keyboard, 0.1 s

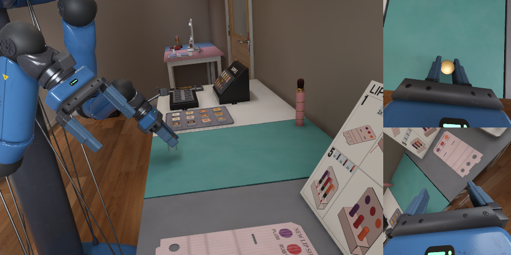R -178 200 557, 61 79 -8, -51 31 -80, 94. L -101 384 894, 60 80 2, 3 0 -100, 29. Base. Camera 447, -4 36 93, 99 11 0

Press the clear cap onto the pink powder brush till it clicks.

L> d19 r9 w7 q1 x29
